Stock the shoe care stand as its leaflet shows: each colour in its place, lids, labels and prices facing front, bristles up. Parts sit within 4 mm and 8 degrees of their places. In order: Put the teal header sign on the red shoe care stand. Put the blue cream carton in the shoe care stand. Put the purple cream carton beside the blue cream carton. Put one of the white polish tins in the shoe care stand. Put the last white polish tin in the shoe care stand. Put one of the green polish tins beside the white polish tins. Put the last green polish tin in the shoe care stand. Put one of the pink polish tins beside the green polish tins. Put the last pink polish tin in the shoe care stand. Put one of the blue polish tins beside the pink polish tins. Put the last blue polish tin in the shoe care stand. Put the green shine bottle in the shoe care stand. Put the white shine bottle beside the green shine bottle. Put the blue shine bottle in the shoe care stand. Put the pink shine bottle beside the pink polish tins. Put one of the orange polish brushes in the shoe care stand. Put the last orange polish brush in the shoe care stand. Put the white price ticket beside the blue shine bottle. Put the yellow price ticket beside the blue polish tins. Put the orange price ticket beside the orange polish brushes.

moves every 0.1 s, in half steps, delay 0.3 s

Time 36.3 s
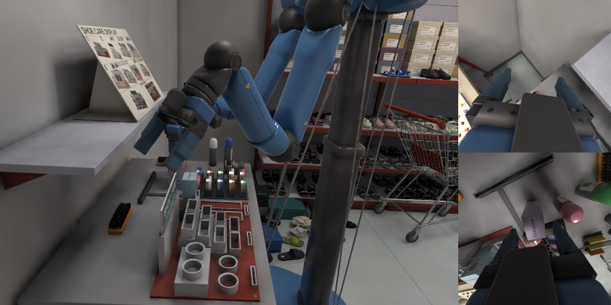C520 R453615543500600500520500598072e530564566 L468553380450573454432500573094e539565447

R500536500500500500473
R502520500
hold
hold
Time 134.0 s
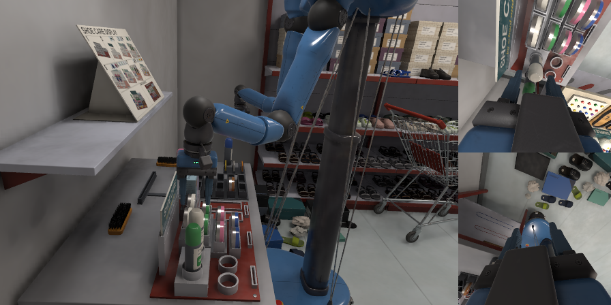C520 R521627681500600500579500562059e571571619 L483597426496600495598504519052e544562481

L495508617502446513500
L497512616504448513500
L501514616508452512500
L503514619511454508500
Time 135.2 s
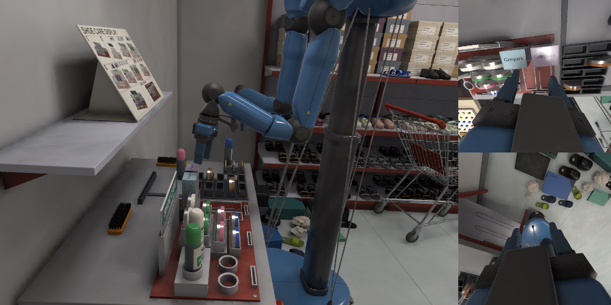C520 R521627682500600500579500562059e571571619 L483601504487599496521507597062e565571507

L518512622518464489500
L520512622519464487500
L522510623517466485500
L523508621513468484500
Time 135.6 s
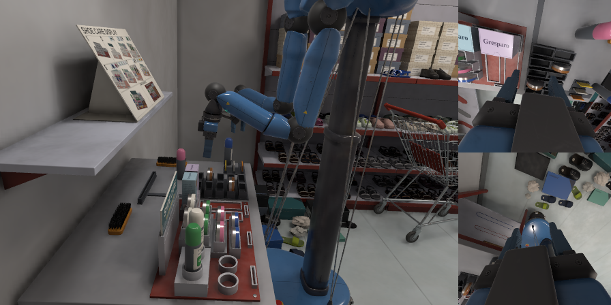C520 R521627681500600500579500562059e571571619 L486604531492599506492493599062e564571509

L523508621511468484500
L525506621509468484500
L527504620505470485500
L529504618503474484500
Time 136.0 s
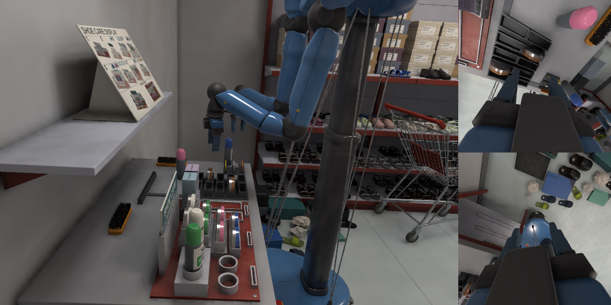C520 R521627681500600500579500562059e571571619 L491606557500599515465486593062e560570514

L529502618499484485500
L532500617496492487500
L534502613494496489500
L534506605492500490500
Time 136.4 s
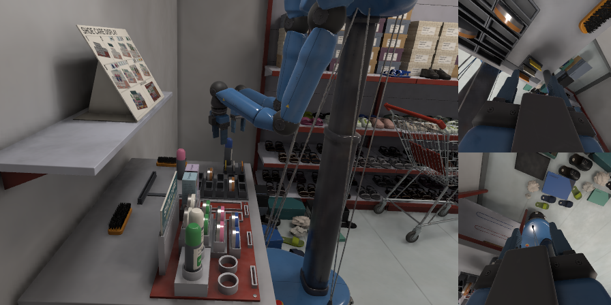C520 R521627681500600500579500562059e571571619 L497607580506598518446488584062e555568522

L530508582493500493500
L523508556497500495500
L513506529
L504502509500500500500
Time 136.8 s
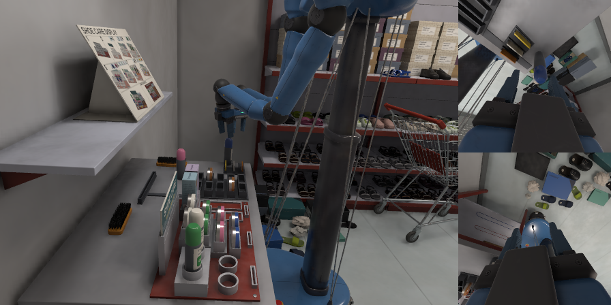C520 R521627682500600500579500562059e571571619 L505608607515598513443498582062e547560540

hold
L498498498
L498502498
L498518498
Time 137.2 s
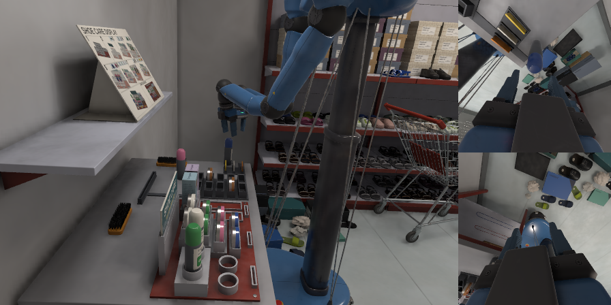C520 R521627682500600500579500562059e571571619 L508610613516598511442500582062e547559543

L497536495
L497550495
L498556498
L500556498
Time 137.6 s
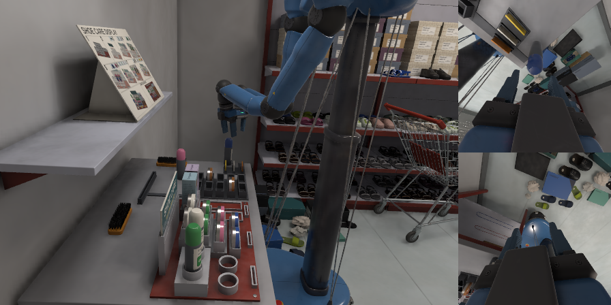C520 R521627682500600500579500562059e571571619 L507612612516598511443500582062e547559542

L500552500
L500542500
L500530500500500500471
L500514500
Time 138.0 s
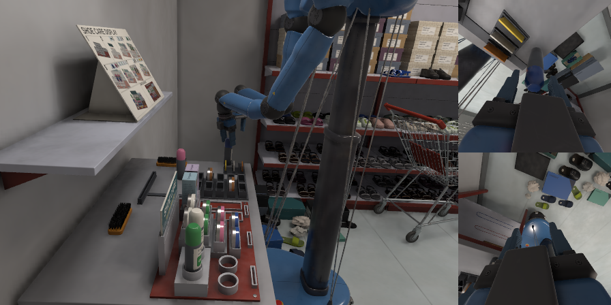C520 R521627681500600500579500562059e571571619 L507625612516598511443500582062e546559543

hold
hold
hold
L502500500
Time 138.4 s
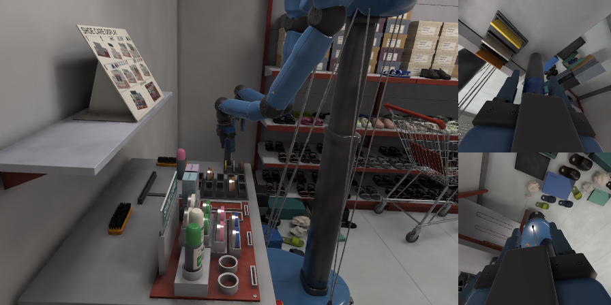C520 R521627682500600500579500562059e571571619 L507630612516598511442500582057e546558543

L502498500
L500486500500500500491
L498468498502502500500
L496448489505504503500
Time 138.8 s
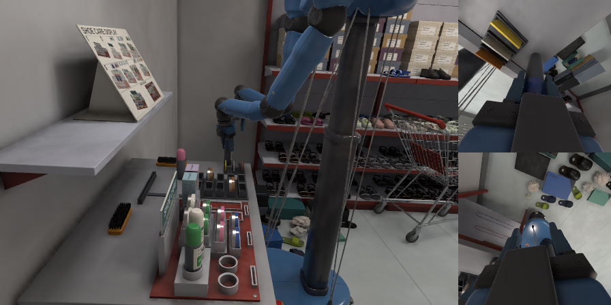C520 R521627681500600500579500562059e571571619 L507630612516598511442500582041e546558543

L491432476509506506500
L481424453512510511500
L471422429515514515500
L469428412515516517500
